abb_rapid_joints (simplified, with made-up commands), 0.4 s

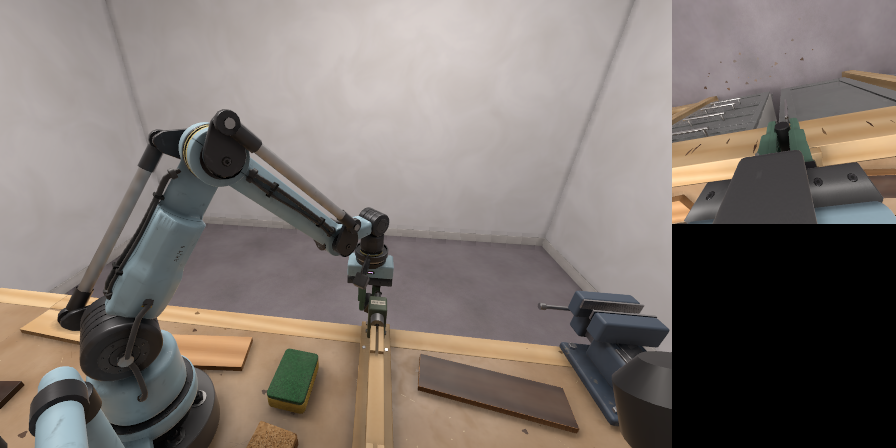R joints 0 37 135 0 90 -45, 429 3 920, 1 0 -100, 71 -71 0, 18. Camera 55 -367 1396, 54 71 -46, 80 -60 0
MoveAbsJ [-0.3,36.9,134.8,0.1,89.7,-44.7], v10, fine, tool0;
g_MoveTo 17.8;

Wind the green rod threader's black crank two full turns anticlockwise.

MoveAbsJ [-3.5,27.5,130.1,0.2,89.8,-41.5], v150, fine, tool0;
g_MoveTo 12.6;
